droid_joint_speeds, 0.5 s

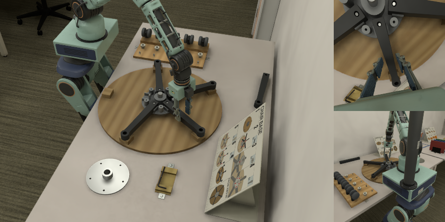R joints 28 48 -2 86 8 44 0, 539 -264 65, 6 5 -100, 57 82 7, 46. Torso joints 388. Base. Camera 727 -1314 1116, -17 69 -70, 97 25 1

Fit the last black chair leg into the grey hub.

[-0.24, -0.12, 0.00, 0.01, -0.07, -0.07, 0.10, 0.67, 0.000, 0.000, 0.000, 0.000]
